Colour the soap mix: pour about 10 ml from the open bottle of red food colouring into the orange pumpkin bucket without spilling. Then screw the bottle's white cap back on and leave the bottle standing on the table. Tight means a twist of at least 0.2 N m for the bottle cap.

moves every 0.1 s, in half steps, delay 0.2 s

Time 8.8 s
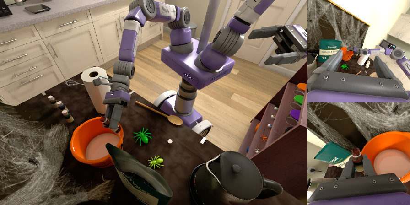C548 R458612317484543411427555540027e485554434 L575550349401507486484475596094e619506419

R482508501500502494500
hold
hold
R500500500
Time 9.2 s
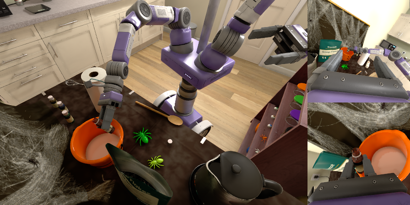C548 R454613317484546412433560543027e482559435 L575550349401507486484475596094e619506419

hold
hold
hold
hold
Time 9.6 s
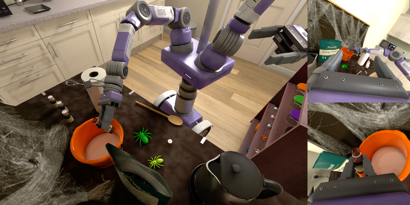C548 R454613317484545412433560543027e482559435 L575550349401507486484475596094e619506419

hold
hold
hold
hold
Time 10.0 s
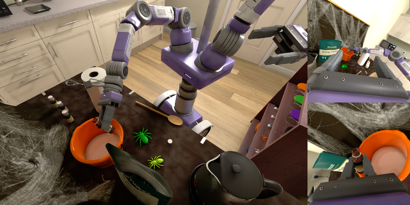C548 R454613317484545412433560543027e482559435 L575550349401507486484475596094e619506419

hold
hold
R500502500502504496500 L499502499
R501504501502508487500 L497506500
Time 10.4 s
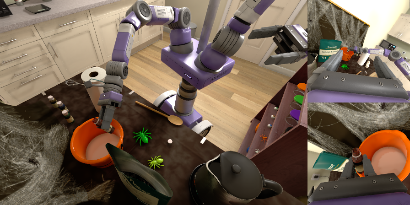C548 R454613317484545412433560543027e482559435 L575550349401507486484475596094e619506419

R501506501505512476500 L496508498
R500508500507518466500 L492510497501500499500
R500512500507524458500e503512492 L487516495
R501516501506528454500e497518494 L486522497502502496500
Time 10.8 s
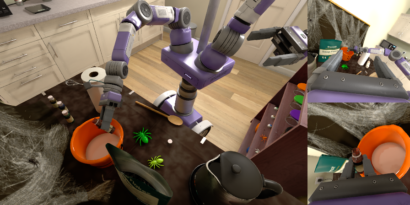C548 R454615317484551416448568551027e483559434 L574552349401507486484475596094e619505418

R499518501506530456500e503516492 L485526495504502493500
R500516500504528461500e506514489 L482528495506502492500
R501514499503526465500e504514493 L480532494508504488500
R500510500501524469500e504510493 L478536494509504483500
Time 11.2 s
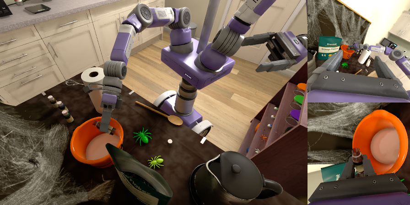C548 R454619317485560421485577562027e484562432 L571558348402512487484473595094e617505414

R499510501500520473500e504506493 L475538493512504481500
R501508501499518476500e503506494 L476540495514504476500
R500506500499514482500e502506496 L478542494512504475500
R500506500500510489500 L476542492511504476500
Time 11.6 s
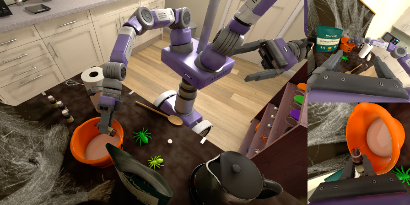C548 R454621317486563424509578562027e484564431 L566565346403525492484468593094e616505411

R500502500500506494500 L476542492511504476500
L476542492511504474500
L476542492511504474500
L476542492509504475500
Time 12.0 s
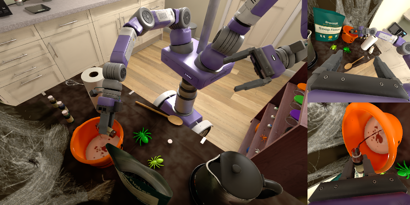C548 R454622317486564425520577561027e485564431 L560575345411545499480463591094e613505406

L475542491508504473500
L475542491505504473500
L473542492505502473500
L475542491505502473500
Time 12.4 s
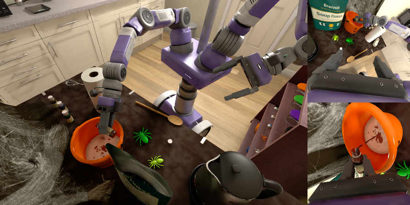C548 R454621317486564425519577561027e485564431 L555584343420560504476462589094e610505402

L475542491504502475500
L475542491504502475500
L475542491502502473500
L474542489501504475500
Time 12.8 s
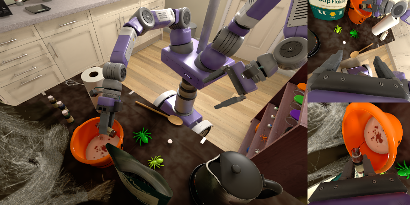C548 R454621317486564425519577561027e485564431 L550593341434575508470464588094e606505395

L474540489499504476500
L474540489499502476500
L475538491498502477500
L475538488498502477500
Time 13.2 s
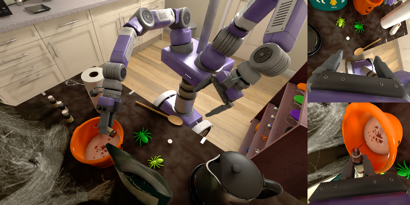C548 R454621317486564425519577561027e485564431 L544602339450586510466469589094e601507388

L474538486497502479500
L472538488497504479500
R500498500498496504500 L472536488495504480500
R500496500500490511500 L472536488496502481500
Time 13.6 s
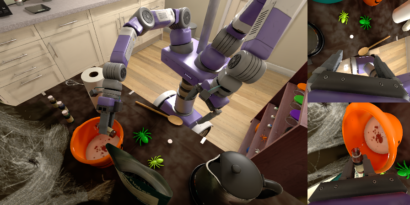C548 R454621317486564425519577561027e485564431 L538611336465593509463477590094e593510380

R499492501501486518500 L472536488496502481500
R497490500501482521500 L471536486495504483500
R499490499500478527500 L471534486493504484500
R500488500499476531500 L471536486493504484500
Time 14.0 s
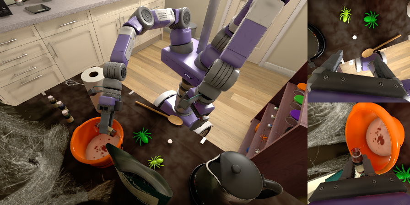C548 R454620317486562423503578562027e484564432 L531620333481598507463486592094e580515372

R501484499496474537500 L474538486495504486500
R500484500496472542500 L475540488495504488460
R500484500494470546500 L478540491495504488460
R499482499493470548500 L481542491495504488460
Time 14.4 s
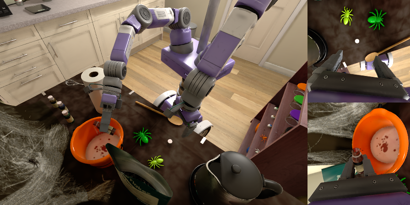C548 R454617317485557419469575558027e482562434 L525628330492600503464494593094e568520368

R499486499493472551500 L483544491496502493500
R501488499491472552500 L488544492497502494500
R503488497491474552500 L493540496499502496468
R500490500492476554500 L493536498
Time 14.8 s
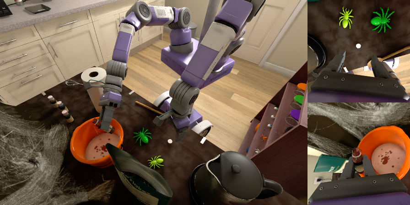C548 R454614317483547413435561545027e482560435 L521637328498600501466499594071e561525366

R497490500494478555500 L496532498
R499496499497480555500 L500528500
R499500499498484551500 L500520500
R500502500501486545500 L500516500
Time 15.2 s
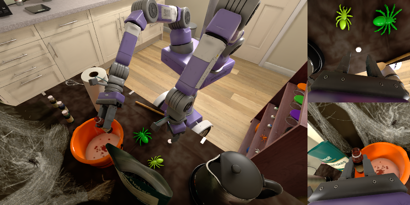C548 R454612317483535408409531528027e489554431 L520645327500600501467499594046e556530364

R500502500503490533500 L500512500
R500500500502494520500 L500508500
R500500500
hold
